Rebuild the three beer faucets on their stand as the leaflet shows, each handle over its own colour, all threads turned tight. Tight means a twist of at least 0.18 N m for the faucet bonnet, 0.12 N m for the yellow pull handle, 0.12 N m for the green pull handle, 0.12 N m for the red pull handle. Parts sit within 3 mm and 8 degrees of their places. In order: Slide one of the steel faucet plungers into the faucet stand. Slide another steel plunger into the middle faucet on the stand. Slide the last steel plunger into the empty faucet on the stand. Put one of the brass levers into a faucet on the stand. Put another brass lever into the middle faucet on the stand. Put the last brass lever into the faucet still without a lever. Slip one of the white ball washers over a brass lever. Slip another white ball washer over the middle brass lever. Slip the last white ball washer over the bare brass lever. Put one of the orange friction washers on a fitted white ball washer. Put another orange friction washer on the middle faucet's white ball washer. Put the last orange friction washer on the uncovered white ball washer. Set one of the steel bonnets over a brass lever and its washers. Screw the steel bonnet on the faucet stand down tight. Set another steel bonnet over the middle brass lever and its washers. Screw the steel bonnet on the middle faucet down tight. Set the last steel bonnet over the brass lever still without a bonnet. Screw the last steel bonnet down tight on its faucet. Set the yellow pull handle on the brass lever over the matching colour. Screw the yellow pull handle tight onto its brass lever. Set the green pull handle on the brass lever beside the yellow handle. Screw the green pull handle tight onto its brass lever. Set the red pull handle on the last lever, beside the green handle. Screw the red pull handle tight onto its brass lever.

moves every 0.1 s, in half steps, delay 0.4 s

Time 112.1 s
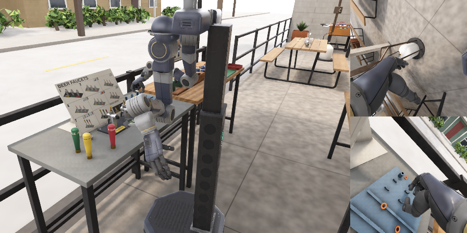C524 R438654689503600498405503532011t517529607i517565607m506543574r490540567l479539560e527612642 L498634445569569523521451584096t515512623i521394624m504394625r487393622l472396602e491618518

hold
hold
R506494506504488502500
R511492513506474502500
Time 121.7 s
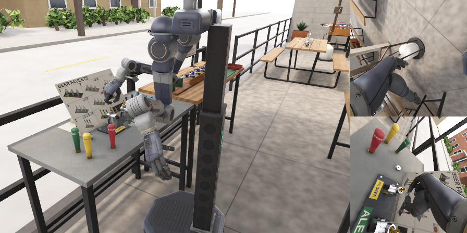C524 R416632579488598516431503428003t517533607i518558608m506544564r490542558l478541552e492607640 L497634445569569523521451584096t515512623i521394624m504394625r487393622l472396602e490618518

hold
R502498500
hold
hold
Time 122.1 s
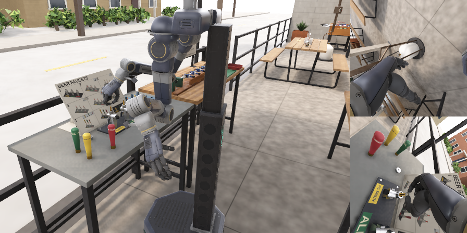C524 R415633577487598516431503428003t517533607i518558608m506544564r490542558l478541552e491606640 L497634445569569523521451584096t515512623i521394624m504394625r487393622l472396602e490617519

hold
hold
hold
R502498502
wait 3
R504506498
R504514496500502502500
R502514498
R500508502
R498506502
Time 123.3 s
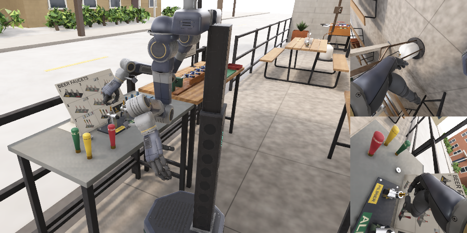C524 R415632577487598516431503428003t517533607i518558608m506544564r490542558l478541552e491606639 L498634445569569523521451584096t515512623i521394624m504394625r487393622l472396602e490617519

hold
R500502500
R502504502
R502506502
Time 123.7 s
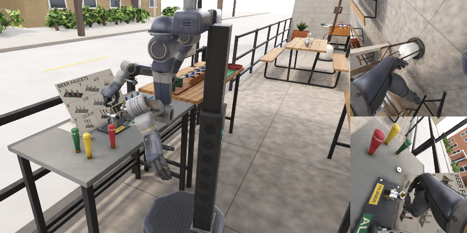C524 R415635577487598516430502429003t517533607i518558608m506544564r490542558l478541552e492607639 L498634445569569523521451584096t515512623i521394624m504394625r487393622l472396602e490617519

R504508500
hold
hold
Rt501504498i500497500
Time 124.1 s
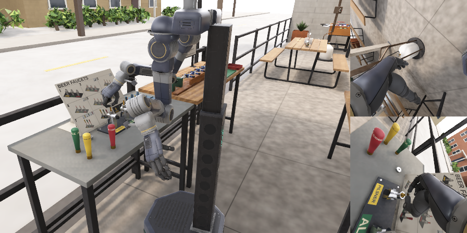C524 R414636577487598516430502429003t517533607i519558608m506544564r490542558l478541552e493607639 L498634445569569523521451584096t515512623i521394624m504394625r487393622l472396602e490617519

hold
hold
R502506502t501504497
R502510502
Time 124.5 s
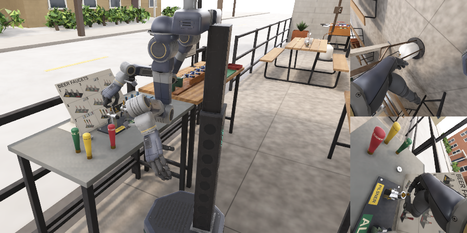C524 R415637577487598516430502429002t517533607i519556607m506544564r490542558l478541552e493607639 L497634445569569523521451584096t515512623i521394624m504394625r487393622l472396602e490617519

R502514500
R502520502
R502524502
R500522502
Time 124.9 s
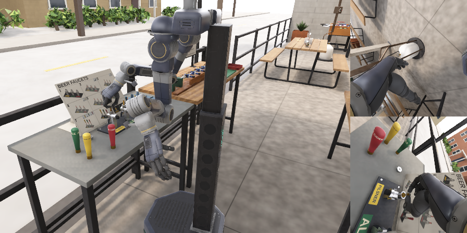C524 R415637577486598516430502429002t517533607i519557607m506544564r490542558l478541552e493607639 L498634445568569523521451584096t515512623i521394624m504394625r487393622l472396602e490617519

R500508500t500502500i500498499
R502506502i500499500m500500501l500499501
Ri500499500r500500501
hold
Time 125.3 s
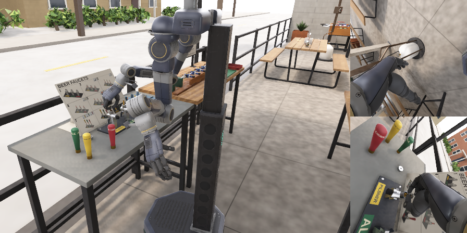C524 R415641577487598516430503429000t518536605i519554607m506544564r490542558l478541552e495608638 L498634445569569523521451584096t515512623i521394624m504394625r487393622l472396602e490617519

Rm500500502l501500501
Ri500498500r500500501
Rt500502500
Ri500499500m500500501
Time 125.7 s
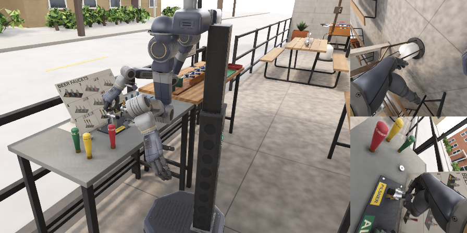C524 R415642577487598516430502429000t518537605i519553607m506544565r490542558l478541553e495608638 L498634445568569523521451584096t515512623i521394624m504394625r487393622l472396602e490617519

Rt500501500i500500499m500500499r500500499
Rt500498500i500502500
Rt500497500i500503500
Rt500495500i499505500
